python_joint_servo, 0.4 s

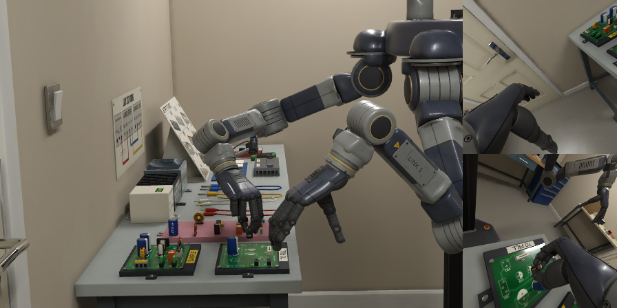R joints 19 69 -84 69 106 -75 -74, 450 21 873, -3 2 -100, -47 88 3, 8, tips 15 35 124, 24 58 125, 6 57 125, -10 43 56, -22 42 51. L joints 83 37 -43 110 47 -98 -15, 401 430 955, 0 0 -100, -100 0 0, 96, tips 15 12 123, 21 -106 124, 4 -106 125, -13 -107 122, -28 -104 102. Torso joints 574. Base. Camera 692 1740 1339, -12 -98 -17, -99 13 -3
right.servo_j([0.324, 1.201, -1.474, 1.196, 1.844, -1.309, -1.296])
right.gripper.move(0.008)
right.move_thumb(0.015, 0.035, 0.124)
right.move_index(0.024, 0.058, 0.125)
right.move_middle(0.006, 0.057, 0.125)
right.move_ring(-0.010, 0.043, 0.056)
right.move_little(-0.022, 0.042, 0.051)
left.servo_j([1.444, 0.649, -0.749, 1.912, 0.820, -1.707, -0.269])
left.gripper.move(0.096)
left.move_thumb(0.015, 0.012, 0.123)
left.move_index(0.021, -0.106, 0.124)
left.move_middle(0.004, -0.106, 0.125)
left.move_ring(-0.013, -0.107, 0.122)
left.move_little(-0.028, -0.104, 0.102)
torso.move(0.574)
base.move(0.000, 0.000, 0.000)

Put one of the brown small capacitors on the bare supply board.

right.servo_j([0.223, 1.198, -1.479, 1.073, 1.876, -1.365, -1.449])
right.gripper.move(0.000)
right.move_thumb(0.016, 0.046, 0.121)
right.move_index(0.023, 0.051, 0.123)
right.move_middle(0.006, 0.053, 0.123)
right.move_little(-0.021, 0.042, 0.051)
left.servo_j([1.443, 0.653, -0.747, 1.912, 0.823, -1.710, -0.267])
torso.move(0.573)
